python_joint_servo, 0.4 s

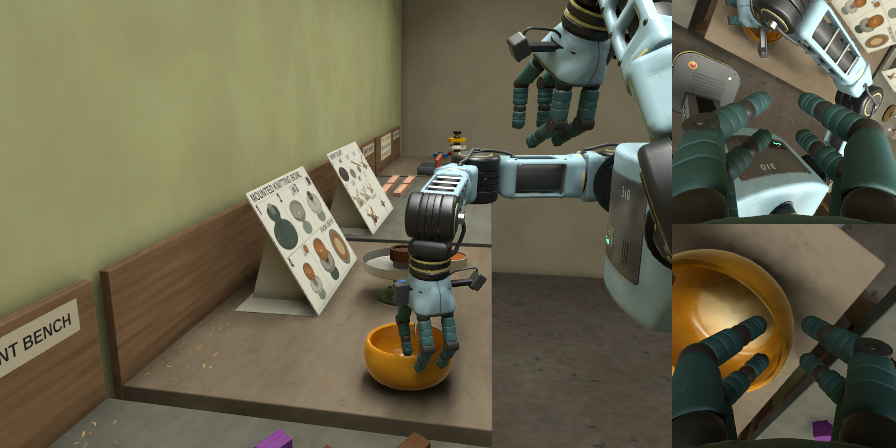R joints 92 -8 -92 77 -91 92 145, 408 112 79, 4 -8 -100, -48 87 -9, 27, tips 19 -21 131, 19 22 131, -19 22 131, -19 -22 131. L joints 130 63 -60 121 -42 98 20, 264 147 422, 27 -46 -85, 42 -74 53, 22, tips 18 19 131, 19 -19 132, -19 -19 131, -19 19 131. Torso joints 673. Camera 353 933 482, 22 -95 -23, -98 -22 -2
right.servo_j([1.602, -0.135, -1.606, 1.337, -1.583, 1.614, 2.538])
right.gripper.move(0.027)
right.move_thumb(0.019, -0.021, 0.131)
right.move_index(0.019, 0.022, 0.131)
right.move_middle(-0.019, 0.022, 0.131)
right.move_ring(-0.019, -0.022, 0.131)
left.servo_j([2.263, 1.105, -1.038, 2.109, -0.738, 1.714, 0.350])
left.gripper.move(0.022)
left.move_thumb(0.018, 0.019, 0.131)
left.move_index(0.019, -0.019, 0.132)
left.move_middle(-0.019, -0.019, 0.131)
left.move_ring(-0.019, 0.019, 0.131)
torso.move(0.673)

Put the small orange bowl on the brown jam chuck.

right.servo_j([1.572, -0.134, -1.635, 1.340, -1.606, 1.582, 2.542])
right.gripper.move(0.028)
right.move_thumb(0.019, -0.022, 0.131)
right.move_index(0.019, 0.023, 0.131)
right.move_ring(-0.019, -0.023, 0.131)
left.move_thumb(0.018, 0.020, 0.131)
left.move_ring(-0.019, 0.020, 0.131)
